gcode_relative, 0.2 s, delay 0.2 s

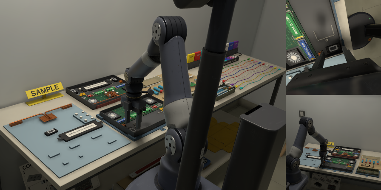R 434 -143 59, -9 0 -100, -100 0 9, 58. Base. Camera -409 768 809, 59 -67 -44, -71 -70 10

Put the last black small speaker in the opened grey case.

G91 G1 X29.0 Y39.7 Z7.8 A-0.1 B-0.7 C-11.7 S64.2
